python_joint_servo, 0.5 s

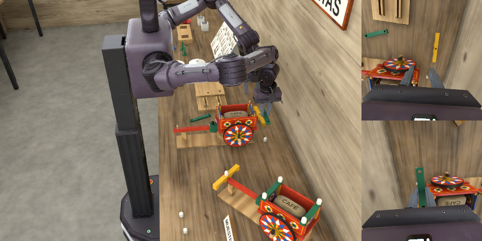R joints 111 32 -117 93 -74 16 59, 522 -170 215, 1 0 -100, -100 0 -1, 17. L joints 116 8 -125 89 -60 26 82, 505 25 204, 0 0 -100, 100 4 0, 40. Torso joints 801. Base. Camera 120 -1361 1153, 2 78 -62, 100 -7 -5
right.servo_j([1.936, 0.566, -2.036, 1.624, -1.284, 0.281, 1.034])
right.gripper.move(0.017)
left.servo_j([2.023, 0.132, -2.177, 1.545, -1.041, 0.458, 1.437])
left.gripper.move(0.040)
torso.move(0.801)
base.move(0.000, 0.000, 0.000)

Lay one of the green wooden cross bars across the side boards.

right.servo_j([1.947, 0.387, -2.003, 1.685, -1.245, 0.311, 1.278])
right.gripper.move(0.000)
left.servo_j([1.714, 0.104, -2.219, 1.198, -1.015, 0.341, 1.209])
